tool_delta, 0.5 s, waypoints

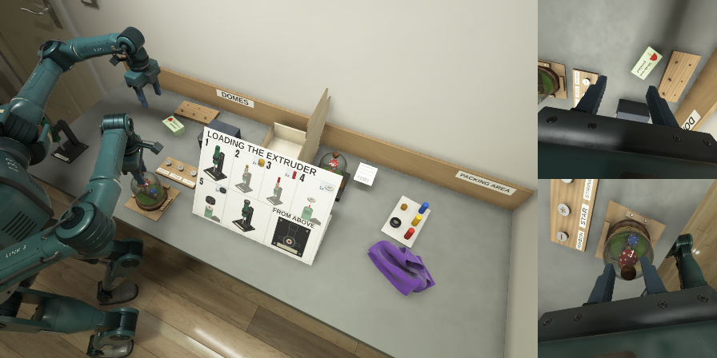R -390 803 613, -1 100 0, 14 0 -99, 39. L -404 739 901, 0 100 0, 45 0 89, 60. Base. Camera 939, 0 80 60, 100 0 0

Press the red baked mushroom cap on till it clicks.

R500500487500500500506 L500500500500501500500 B500500500
